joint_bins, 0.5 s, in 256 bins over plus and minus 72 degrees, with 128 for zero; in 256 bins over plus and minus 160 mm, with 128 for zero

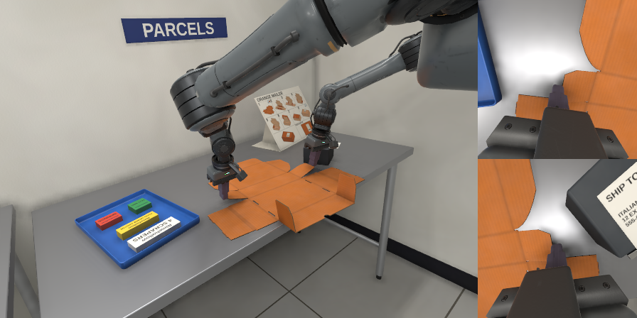R joints 67 24 -97 61 -52 -16 123, 606 -188 39, 24 3 -97, 0 -100 -3, 0. L joints 60 29 -82 61 -56 -22 112, 607 231 40, 24 -3 -97, 1 -100 3, 0. Torso joints 523. Base. Camera -153 585 490, 81 -46 -36, -52 -85 -9

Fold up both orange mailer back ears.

126 138 135 136 134 142 125 0 127 137 133 135 132 145 128 0 128 128 128 128
